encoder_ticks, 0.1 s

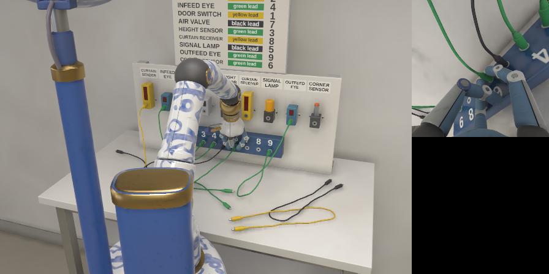R joints 14 35 -7 87 10 41 -14, 622 -182 93, 29 -6 -95, 93 -20 30, 28, tips 0 28 102, 16 10 146, -17 10 147. Torso joints 510. Base. Camera -794 -107 781, 91 2 -41, 1 -100 -2
2206,2448,1965,3043,2161,2510,1893,28,0,28,102,16,10,146,-17,10,147,510,0,0,2048

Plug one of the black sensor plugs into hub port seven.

2206,2425,1963,3063,2159,2513,1893,28,0,28,102,16,10,146,-16,10,147,510,0,0,2048
